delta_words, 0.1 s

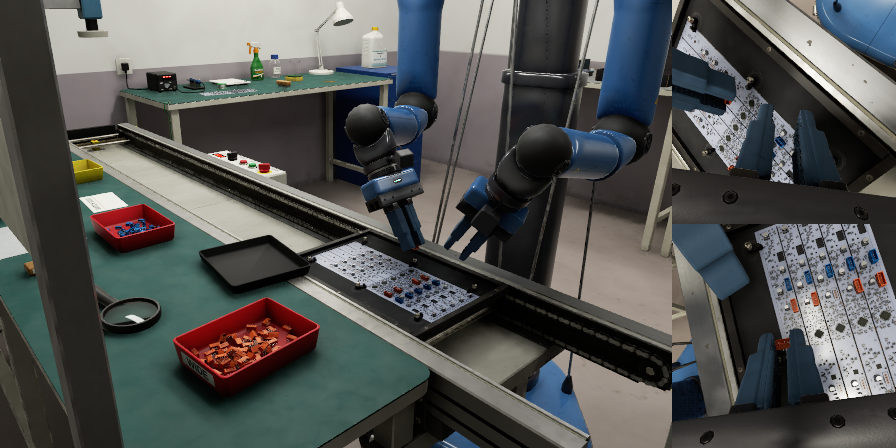R 134 383 887, 36 84 -41, -82 7 -57, 13. L 209 375 848, -39 84 39, 80 52 -31, 21. Base. Camera 1215, 0 37 93, 100 0 0

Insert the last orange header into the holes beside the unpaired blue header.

R left 26 up 1 away 18 tipnear 10 ccw 4 tipright 5 close 13 L left 32 down 4 away 10 tipaway 13 ccw 21 tipright 9 B500500500
